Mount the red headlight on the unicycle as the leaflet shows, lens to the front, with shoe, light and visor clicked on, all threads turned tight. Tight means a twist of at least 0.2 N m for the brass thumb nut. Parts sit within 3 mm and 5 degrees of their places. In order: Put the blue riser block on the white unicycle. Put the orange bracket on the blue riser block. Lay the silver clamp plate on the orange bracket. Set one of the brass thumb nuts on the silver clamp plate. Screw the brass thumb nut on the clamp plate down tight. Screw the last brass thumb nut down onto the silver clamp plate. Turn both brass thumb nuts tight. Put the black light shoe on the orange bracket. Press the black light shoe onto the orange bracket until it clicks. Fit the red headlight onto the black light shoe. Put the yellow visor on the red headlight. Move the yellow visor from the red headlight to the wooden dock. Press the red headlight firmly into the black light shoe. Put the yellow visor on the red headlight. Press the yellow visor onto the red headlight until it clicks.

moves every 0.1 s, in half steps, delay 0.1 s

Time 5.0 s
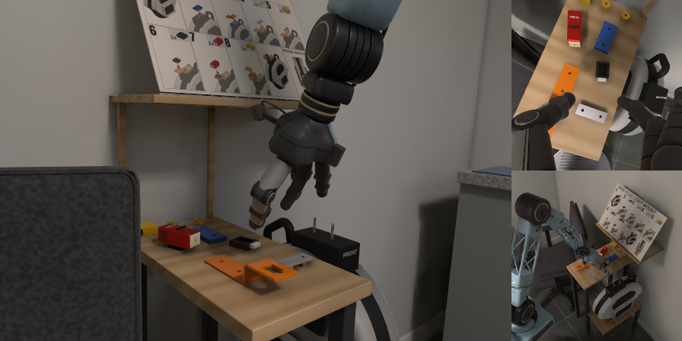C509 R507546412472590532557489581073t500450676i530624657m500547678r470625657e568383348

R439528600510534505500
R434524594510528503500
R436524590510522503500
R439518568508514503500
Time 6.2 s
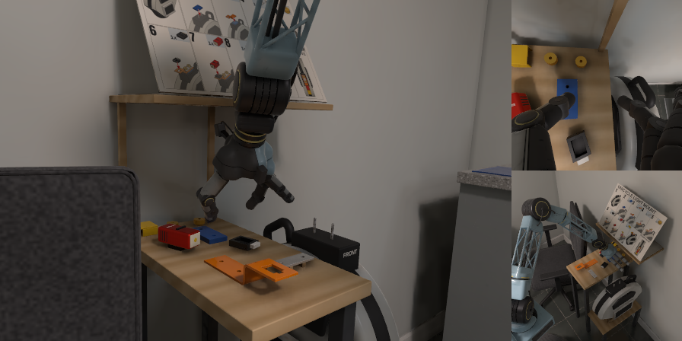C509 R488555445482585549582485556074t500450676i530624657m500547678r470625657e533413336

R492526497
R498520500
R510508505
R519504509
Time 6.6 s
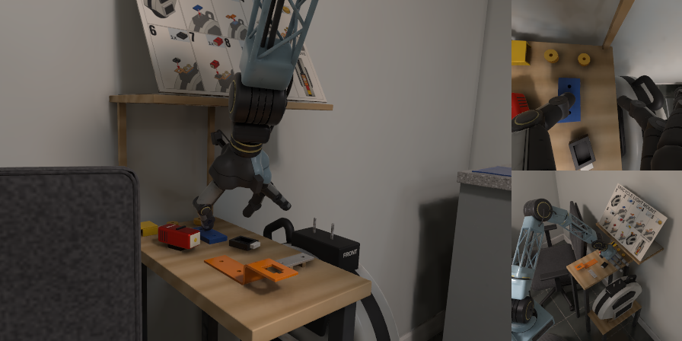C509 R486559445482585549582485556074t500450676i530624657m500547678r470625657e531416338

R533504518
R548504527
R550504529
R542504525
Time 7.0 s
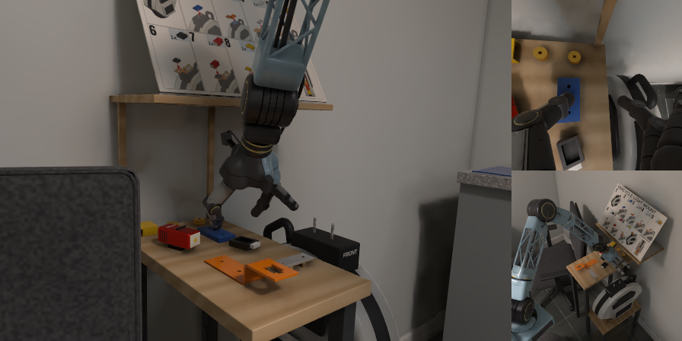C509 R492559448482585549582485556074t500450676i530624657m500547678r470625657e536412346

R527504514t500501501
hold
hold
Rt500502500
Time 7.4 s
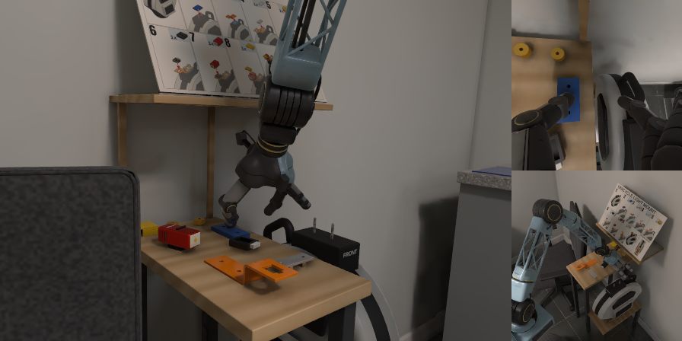C509 R498559451481585549582486556075t500449676i530624657m500547678r470625657e541408353

R502502500
R504488496
R505472490t500502500m500499499
R497466484498498502500t500505495m500495494
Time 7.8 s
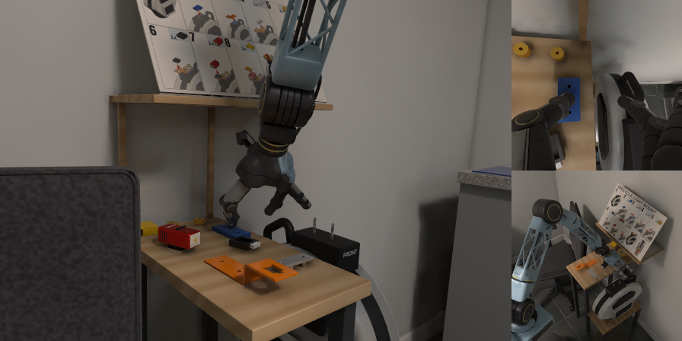C509 R498559451482585549582486556074t500450676i530624657m500547678r470625657e541408352

R487476479494494504500t500508490m500492489
R474502476487492507500t500509485m500490485
R460522469483490511500t500507488m500496493
R462528473483490509500t500502495m500497493e530498568
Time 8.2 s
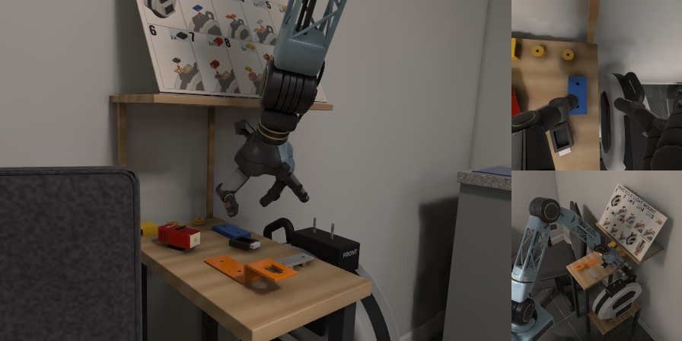C509 R496554447478587545580490559055t500459667i530624657m500538667r470625657e545403352

R471520482487492507500e523500552
R483510489t500499500e516500533
Rt500500498e511498519
R500500500498500502500t500501498
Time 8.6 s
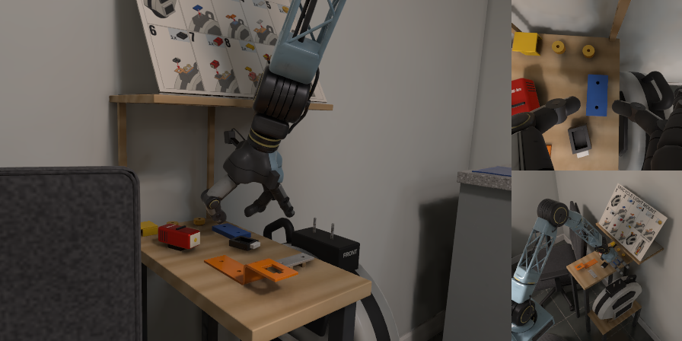C509 R489559442472589536577499563049t500462661i530624657m500534660r470625657e550403362

Rt500501503i500498502m500495499r500498501
Rt500499503i500501500m500500501r500499500
Rt500500499m500501500
R498512506t500501497r500502499
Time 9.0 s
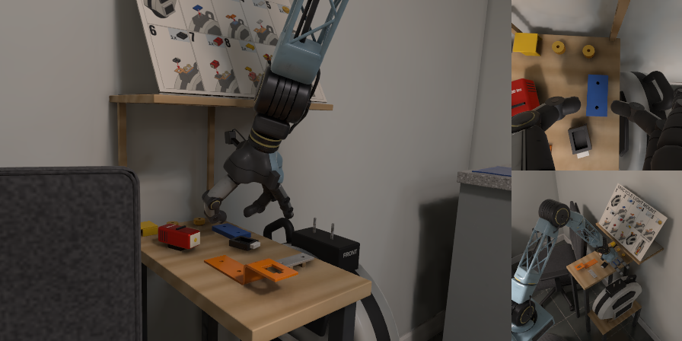C509 R489559442471589535577500563047t500462661i530624657m500532660r470623658e551403364

R495526512t500501497m500501500
R495534516
R493530514
R493524510
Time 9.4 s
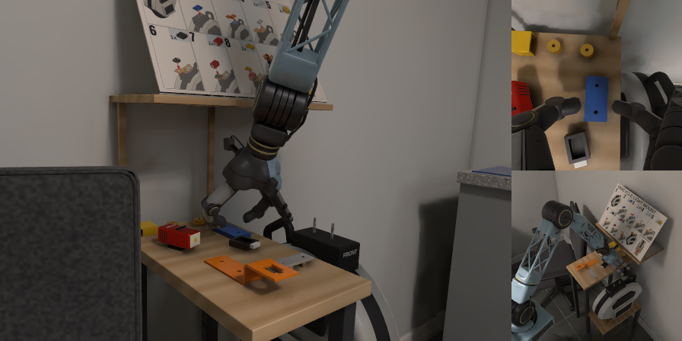C509 R489563444471589535577500563048t500463658i530624658m500534660r470625657e550406368

R493524510
R496516506
hold
Rt500499501
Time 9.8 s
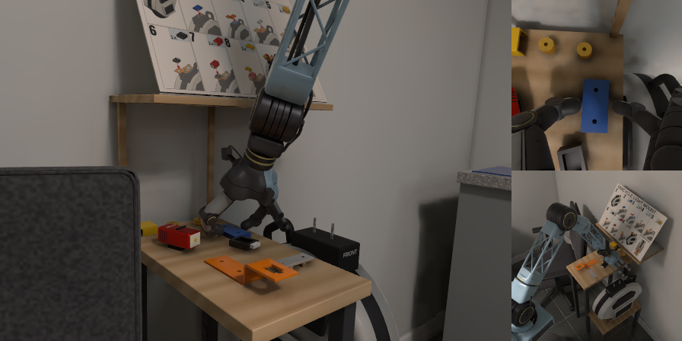C509 R487568446471589535577500563047t500464658i530624658m500534660r470624657e549410372

Rt500501500i500501499m500499500
Rt500504500m500495500
Rt500508500m500492500
Rt500509500m500495500
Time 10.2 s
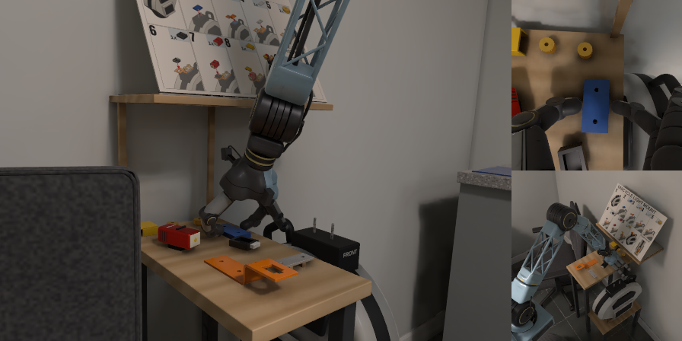C509 R487568446471589535577500563043t500465658i530623658m500532660r470624657e549410372

Rt500506500m500495500
Rt500500499i500501499m500497499
Rt500501498i500498501m500494497r500497502
Rt500503498i500494505m500491496r500492506
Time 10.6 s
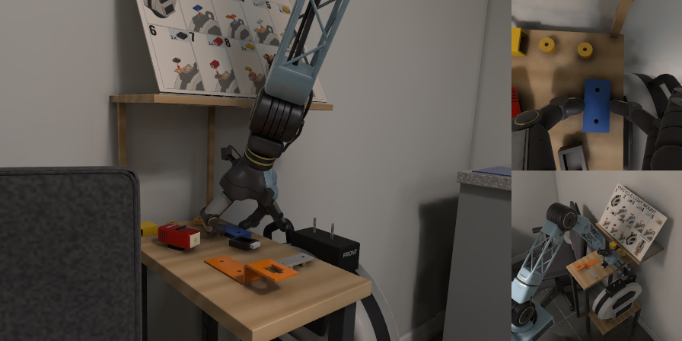C509 R487568446471589535577500563037t500469658i530623659m500529660r470624658e549410372

Ri500492507m500492497r500490508
Rt500504499i500493505m500493498r500493505
Rt500503499m500496499r500497502
Rt500502499m500497499r500502498
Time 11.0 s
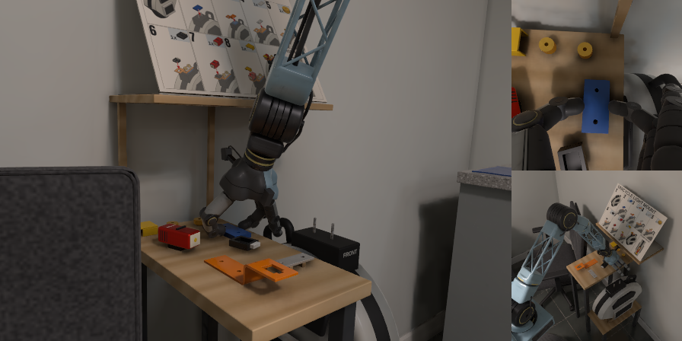C509 R487568446471589535577500563036t500469658i530612668m500528659r470608670e549410372

Ri500498501m500497499r500506496
R500498502r500507495
R500484500i500498501r500507495
R502466500
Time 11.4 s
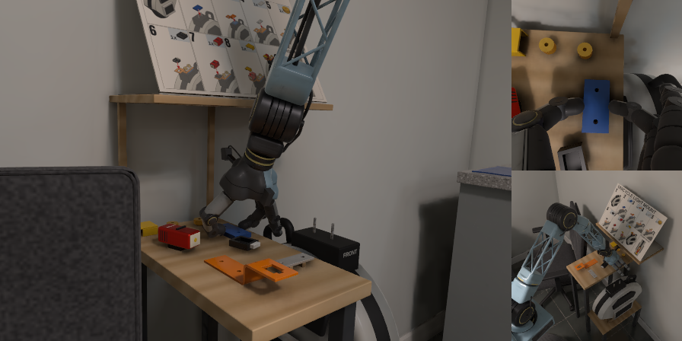C509 R487568446471589535577500563037t500468658i530609669m500529660r470610669e549410372

R512452499i500498501e508470464
R530448500e520462471
R562454504500498498500
R590458508
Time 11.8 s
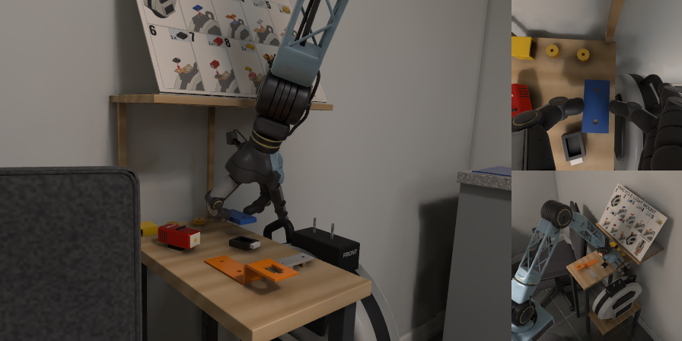C509 R491558446471589535577500563037t500468658i530607670m500529660r470612668e551404366

R596472508m500496499
R586484506t500503499i500499501m500495499r500502498
R578496501i500496502r500501499
R578498499t500504499i500495503r500500499
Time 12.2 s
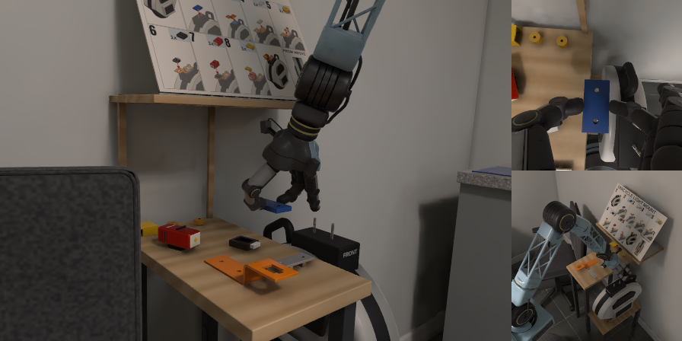C509 R509553447471589535577499564037t500468658i530606671m500528660r470610669e568394374

R578500495r500502499e572482539
R577502493i500496502m500494498e566484530
R583510487498500498500
R593514490e568490533
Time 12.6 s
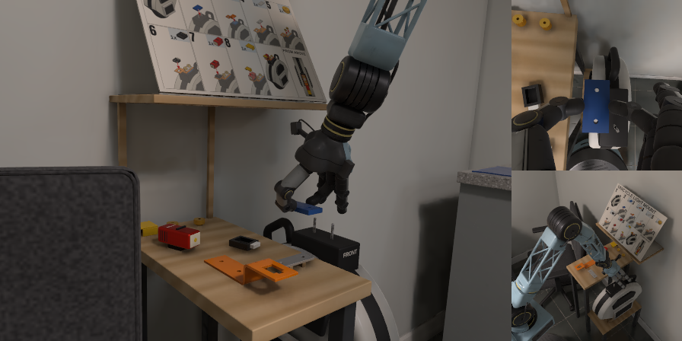C509 R525553445471589535577499564036t500469658i530601674m500528660r470609670e583390382

R579516491e558494532
R555516494500500500500
R526510496i500498501r500500499
hold
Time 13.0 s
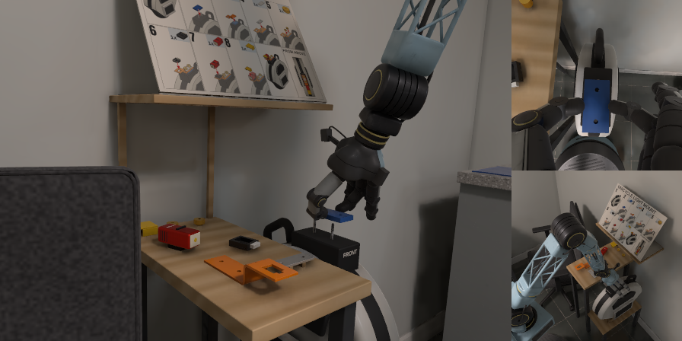C509 R539556444472589535577499564036t500469658i530599674m500528660r470609669e595389389

R502500500
hold
R500500502
R489500511500502500500
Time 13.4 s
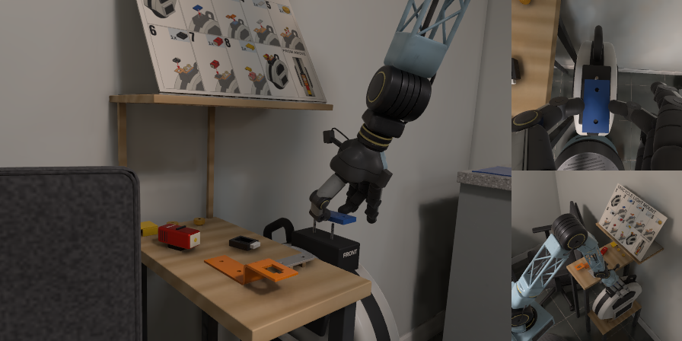C509 R540557443472589535577499564036t500469658i530598675m500528660r470604673e596389390

R478502523502502500500
R478506525
R487510517502502498500
R496510506
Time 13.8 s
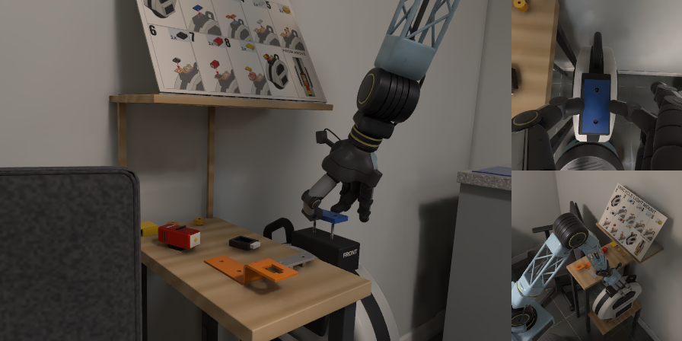C509 R536558448472589536577498563036t500469658i530598675m500528660r470604673e593390390

R496512500
R500510500
R502508502
R500504500
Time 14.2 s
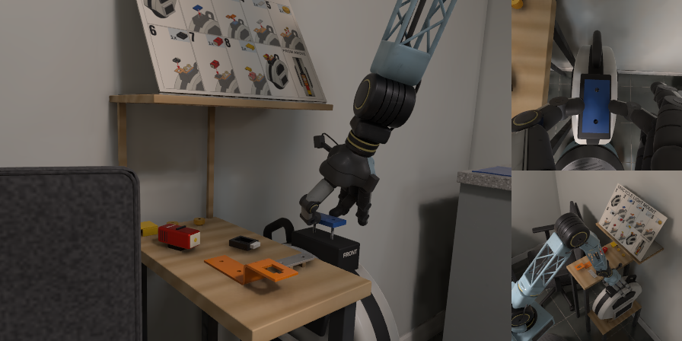C509 R536560448473589537578498563036t500469658i530598675m500528660r470604673e591392391

R500502500
hold
hold
R500510500
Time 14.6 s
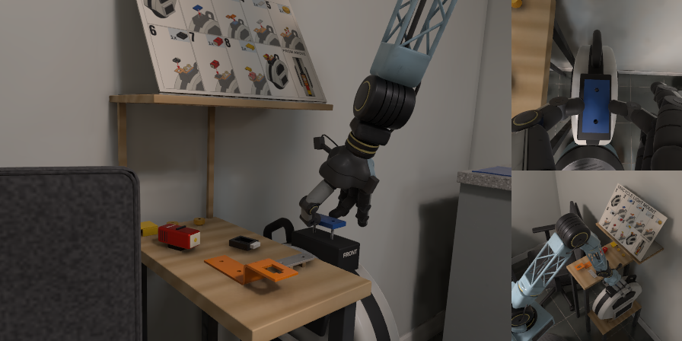C509 R536560448473589537578498563036t500469658i530598675m500528660r470604673e591393392

R500520500
R500528500
R500528500
R500524500
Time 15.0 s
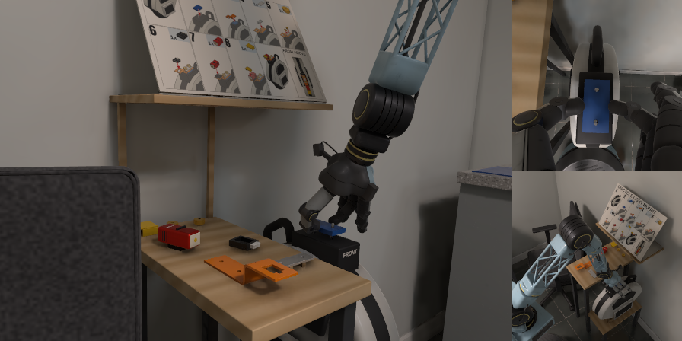C509 R536565448473589537578498563036t500469658i530598675m500528660r470604673e590395395

R502518500
R502508500
hold
Ri500498501m500493497r500505497
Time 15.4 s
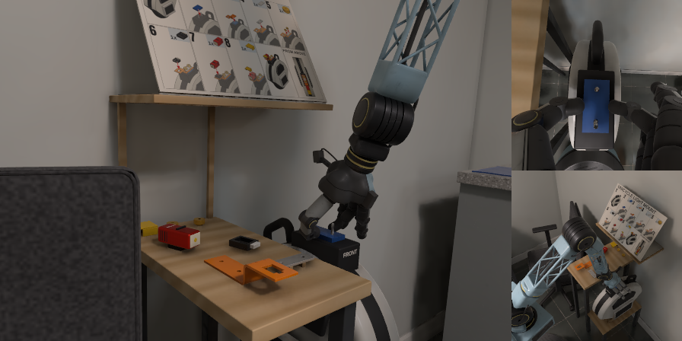C509 R536568448473589537578498563036t500469658i530598675m500528660r470604673e590398398

hold
Rt500503499m500495498r500503498
Rt500501500i500501500m500498500r500499501
R502502500t500499500i500501499m500501500r500497502
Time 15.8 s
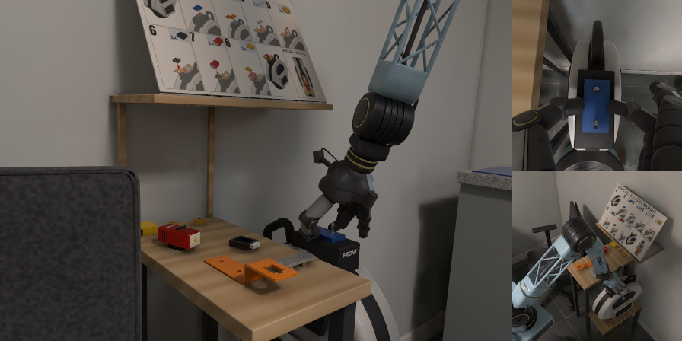C509 R536568448473589537578498563036t500469658i530596676m500528660r470607671e590398398

hold
Rt500499500m500501500
Rt500499500i500501500m500501500
Rt500497500i500504498m500504500r500502499
Rt500494501i500511494m500505500r500508495
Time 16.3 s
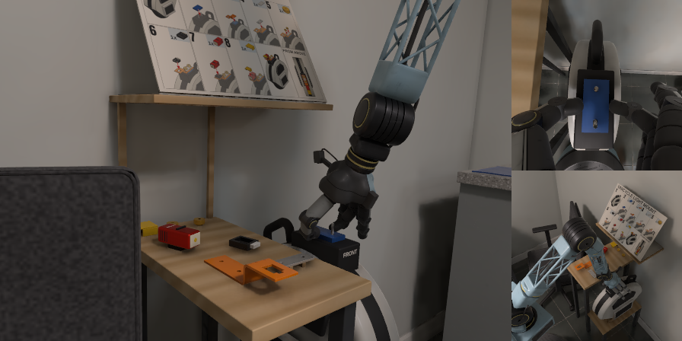C509 R536568448473589537578498563039t500467657i530598675m500530660r470605673e590398398

Ri500516490r500512491
Rt500495502i500516490r500509493
Rt500495502i500513491r500514489
R502490494i500510492r500512490
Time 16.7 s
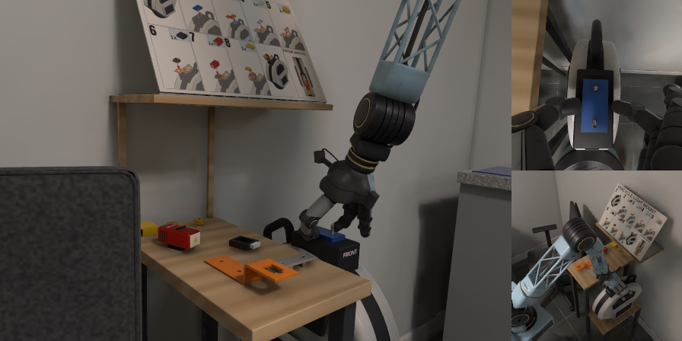C509 R536568448473589537578498563047t500464657i530615664m500534660r470610668e590398398

R507472486t500496503i500507494m500501501r500511491
R503454480500496498500t500494508m500504506r500508493
R492448475496490494500t500495510m500508511r500508493
R478452472495486490500t500494513i500501499m500505512r500505496
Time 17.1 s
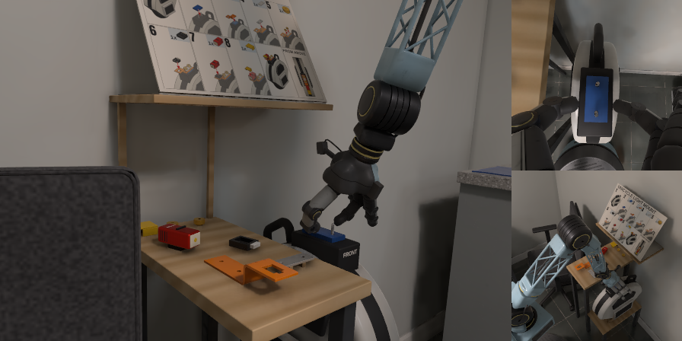C509 R537561445473589536577497564057t500458663i530623658m500538665r470622660e592394394

R468466472495486490500t500495510i500501499m500508511
R466478472495488490500
R466486472497488490500
R464486472497488490500
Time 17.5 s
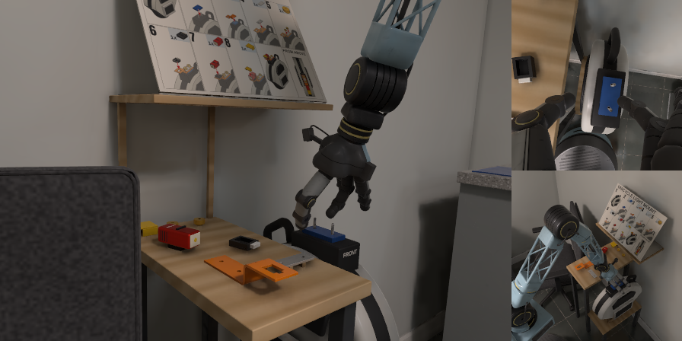C509 R531555439476592530570495571073t500451676i530624657m500547677r470625657e583388379

R462488465497488490500
R459494459497486490500t500499500e446504440
R453500451497486488500t500499500e448508444
R451504447497484486500e449510447
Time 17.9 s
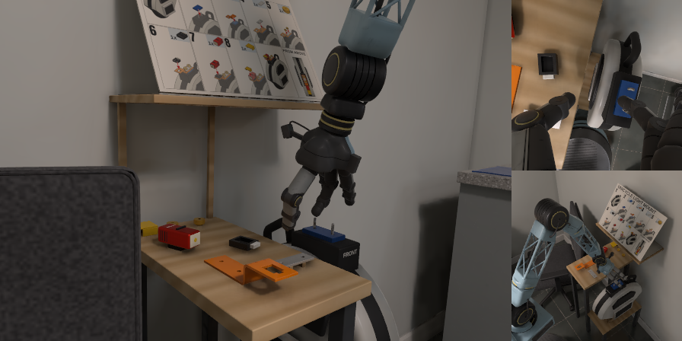C509 R523553432480595526562492578074t500451676i530624657m500548678r470625657e572388367

R442506436497482484500e446514440
R433508423497478482500e444518438
R427508415497476480500e442520432
R429508417497476480500e443524430
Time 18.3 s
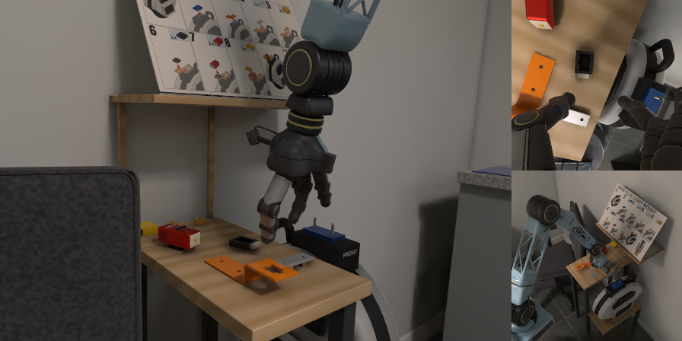C509 R511554418488597521550487586074t500450676i530624657m500548678r470625657e562390356

R442508432499480482500e454522441
R459506451501486488500e469516458
R480502475500492494500e483508479
R493500489
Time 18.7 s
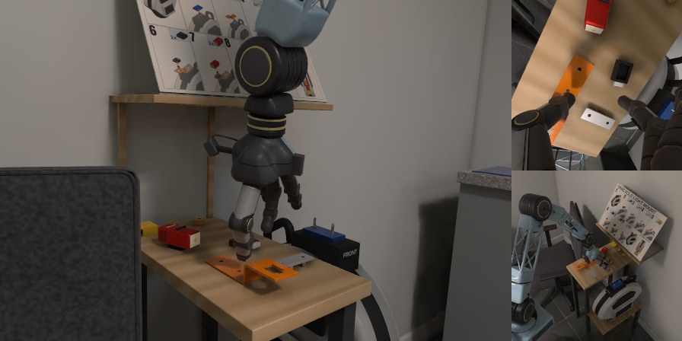C509 R500556405496598520537483591074t500450676i530624657m500548678r470625657e552394344

hold
hold
R500512502
R498524502
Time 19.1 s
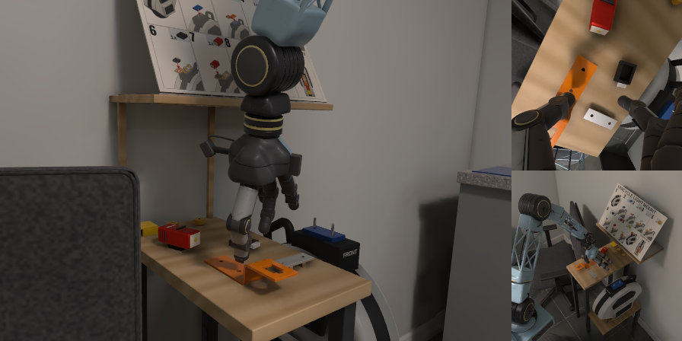C509 R500556405496598520536483592074t500450676i530624657m500548678r470625657e551395342

R498528502
R500520498
R500510494
R497506488
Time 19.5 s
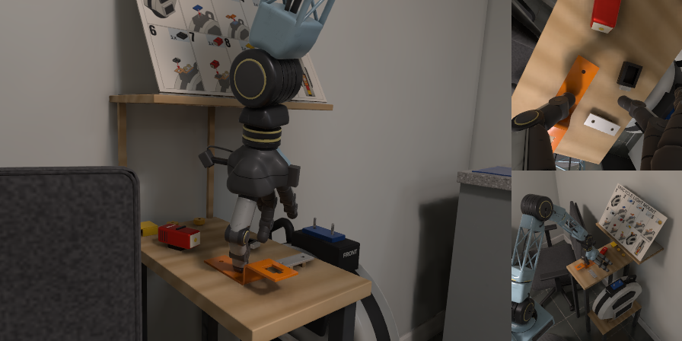C509 R499560405496598520536483592073t500451675i530624657m500548678r470625657e549397344

R492504473
R489504461t500497501
R489504457t500496501
R490504463
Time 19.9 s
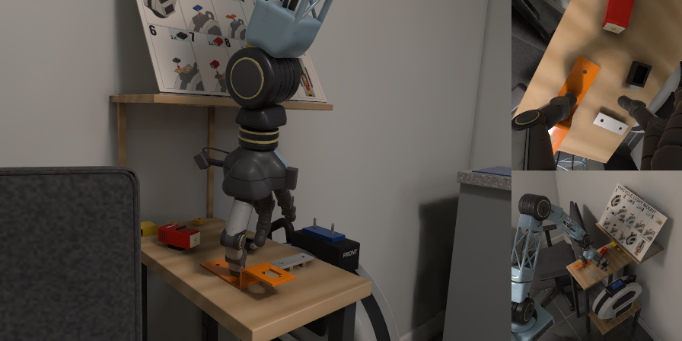C509 R498560399496598519536483592071t500453675i530624657m500548678r470625657e548397341

R495504478t500495501
Rt500494501
Rt500494501
R500504500t500494501
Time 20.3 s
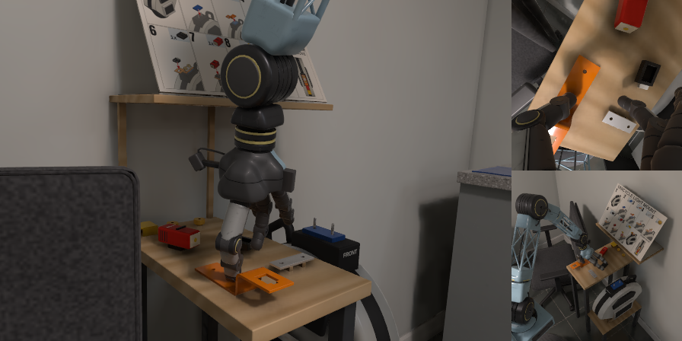C509 R497560396496598519536483592072t500453676i530624657m500548678r470625657e548397338

R498500498t500493501
R500484494
R501464492500496498500t500500498m500498499
R503452492500478498500t500508492m500495494
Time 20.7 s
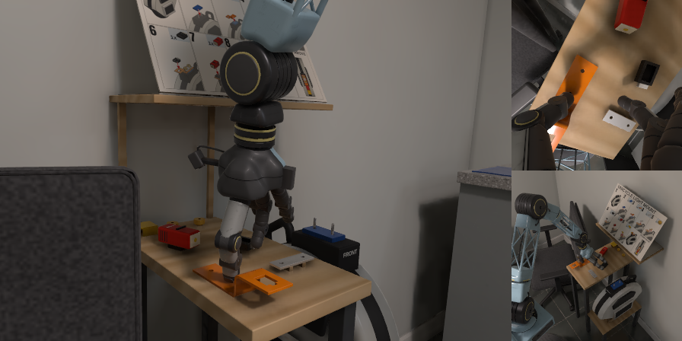C509 R497558395496598519536483592077t500447676i530624657m500547678r470625657e548396337

R502454494498458498500t500511488m500492489
R505464492496440498500t500512485m500491485
R507470490496428498500t500505493m500496493
R511480485496420498500t500502497m500497494
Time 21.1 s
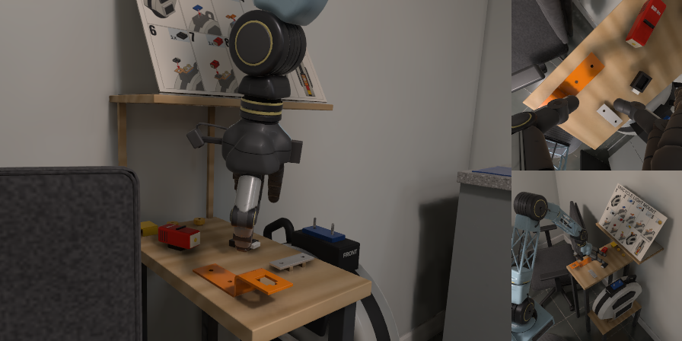C509 R497550393492598516504484599053t500460663i530624657m500536664r470625657e557389340

R515488479496418496500
R518494475496418494500t500500499
R520498473496420494500t500501497
R520500471496420494500t500501501i500500501m500498499r500499501
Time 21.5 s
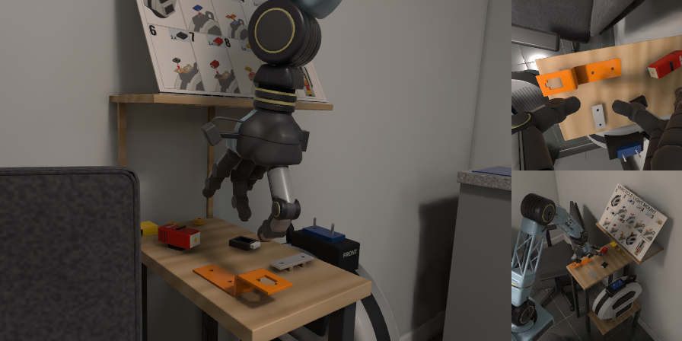C509 R500548388488599508448487585049t500462661i530624657m500535661r470625657e568385352

R520502471498418494500t500501503i500497503m500495498r500495504
R516502471498418494500t500500499i500500501m500501500r500499500
R516504471500418494500r500501499
R514506475500418494500i500501499
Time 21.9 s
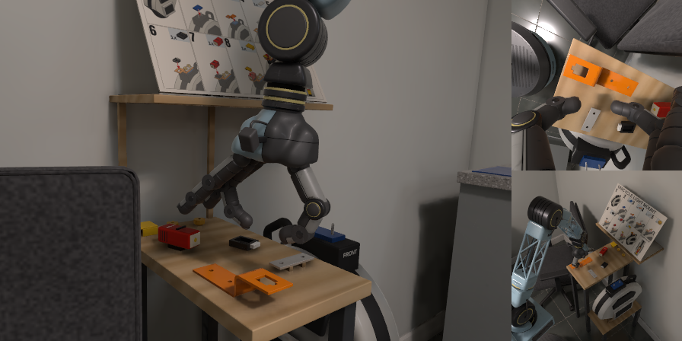C509 R504548382490600501410491542047t500463660i530624657m500533660r470622659e574384362

R510508475502418494500
R499512480502420494500i500502498
R487516485502420496500e495526544
R468526502502422496500e480540555
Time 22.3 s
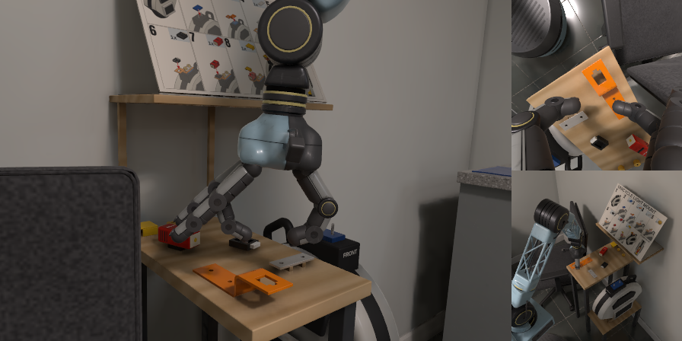C509 R505550377495600498401494484049t500463659i530622659m500535660r470625657e576386368

R455534517502428496500e468552558
R454538525502442496500e467552550
R464534524502460498500e473544538
R481518515502478500500
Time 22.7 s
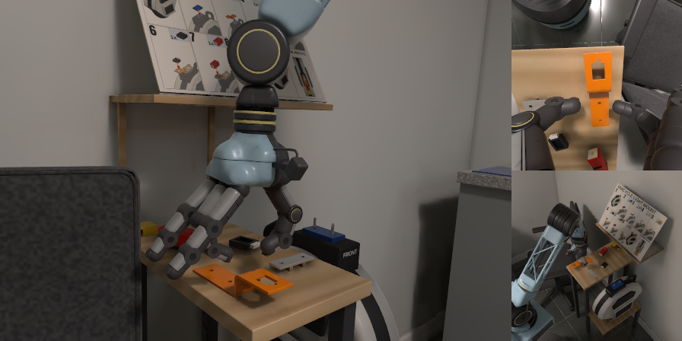C509 R497556381499600497420497441049t500463658i530623659m500535660r470625657e571395379

R494506506
hold
hold
R500516496
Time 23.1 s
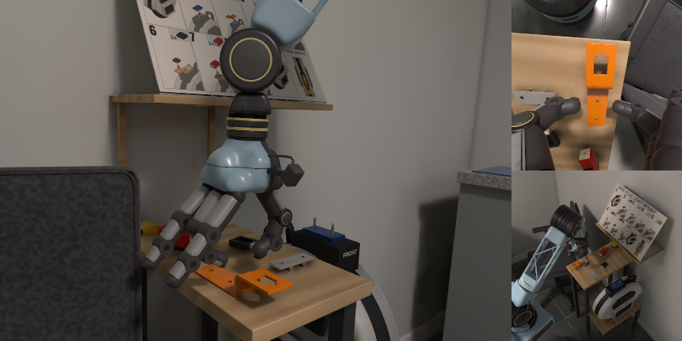C509 R495558382498600498424497436049t500463658i530623659m500535660r470625657e569398382

R499532492
R499538492500500502500
R498532496
R500528498
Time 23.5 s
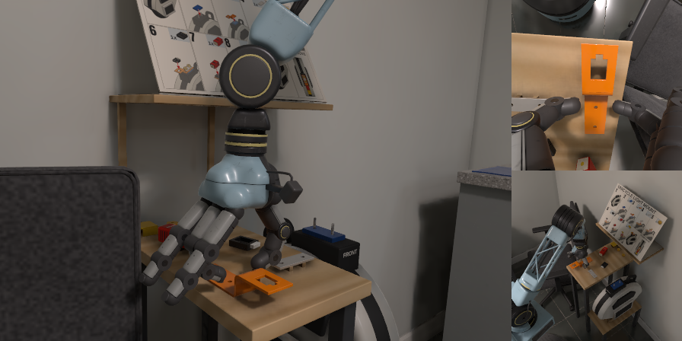C509 R495564381498600498423497436049t500463658i530623659m500535660r470625657e566401382

R500526500
R498514498
R500504498
hold
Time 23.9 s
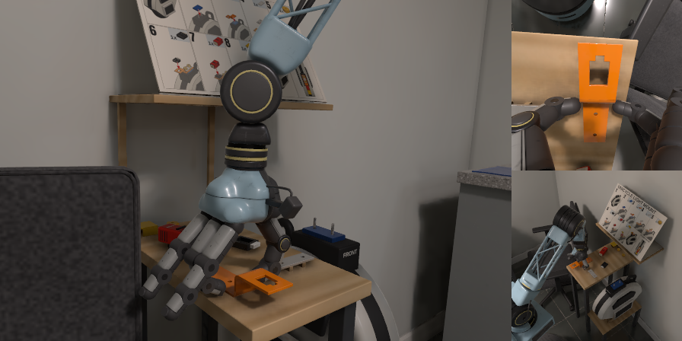C509 R495568380498600498423497436049t500463658i530623659m500535660r470625657e563404383

Rt500502500i500502498m500498500
Rt500505500m500495500
Rt500508500
Rt500509500m500495500
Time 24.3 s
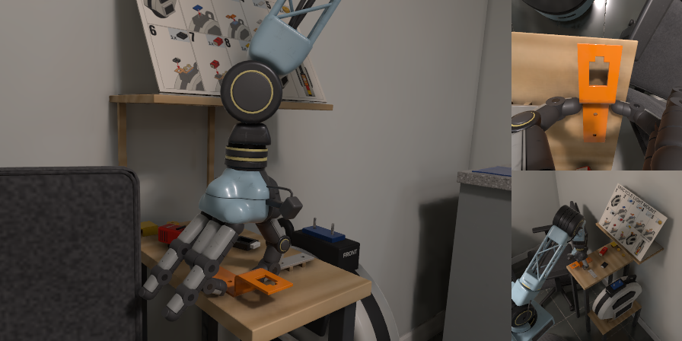C509 R495568380498600498423497436043t500465658i530622659m500532660r470625657e563404383

Rm500495500
Rt500500499m500499500
Rt500502498i500501499m500494497r500498502
Ri500499500r500494505
Ri500499501r500494505
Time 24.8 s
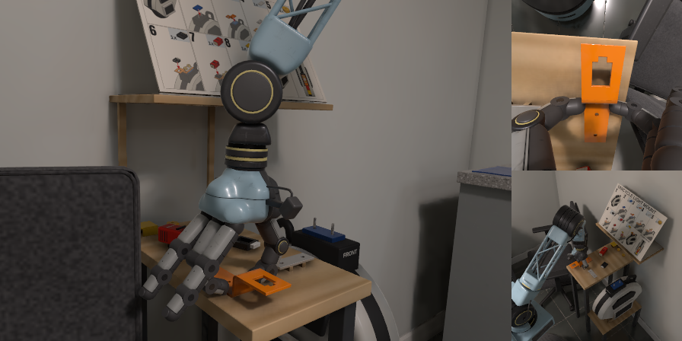C509 R495568380497600498423497436036t500470658i530622660m500529660r470624657e563404383

Rt500504499i500499501m500494498r500494505
Rm500493498r500493505
Rt500505498i500499501m500492497
Ri500498502m500491497r500494504
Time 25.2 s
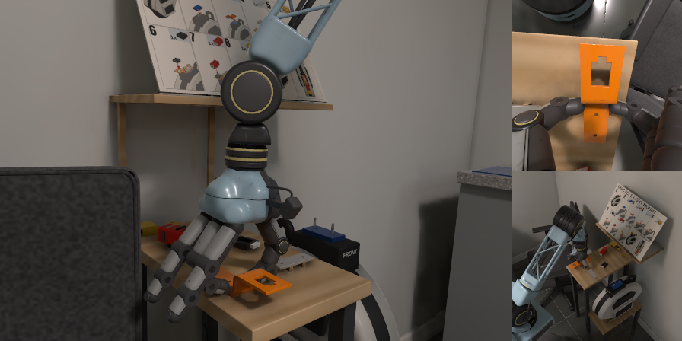C509 R495568380497600498423497436035t500470658i530619662m500529660r470617664e563404383

R500498500t500506498i500497502r500495503
R500482500i500497502m500490496r500495503
R502466502t500507497i500497502m500489495r500496503
R511458513t500508497i500495504m500488495r500496503
